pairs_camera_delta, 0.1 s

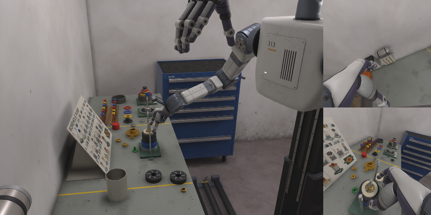R -44 99 1425, -42 86 29, -16 -39 91, 48, tips 15 4 125, 15 91 126, 6 43 74, -10 41 66, -22 39 60. L 89 -128 542, 1 92 39, 92 -16 35, 96, tips 15 12 123, 21 -106 124, 4 -106 125, -13 -107 122, -28 -104 102. Base. Camera 1589, -1 -92 -39

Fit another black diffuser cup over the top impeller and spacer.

R: position x=+31 y=+5 z=-23 rotation rx=-0.7 ry=-5.2 rz=-1.9 grip=+11 thumb thumb_x=+0 thumb_y=-9 thumb_z=+0 index index_x=+0 index_y=+7 index_z=+0 middle middle_x=+0 middle_y=+1 middle_z=+0 ring ring_x=+0 ring_y=+0 ring_z=+0 little little_x=+0 little_y=+0 little_z=+0 | L: position x=+1 y=+0 z=+0 rotation rx=+0.0 ry=-0.1 rz=+0.1 | base forward=+0 left=+0 turn_left=+0.0
